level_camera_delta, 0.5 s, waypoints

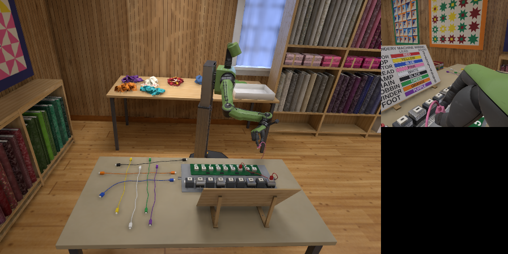R 483 768 1239, 0 75 -66, -87 -33 -37, 2, tips 16 34 124, 16 57 125, 7 45 63, -10 43 56. Base. Camera 1801, 3 47 88, 100 -6 0

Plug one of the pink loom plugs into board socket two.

R441564477499548468498t503526489i505475488m500500501r500501499 B500500500
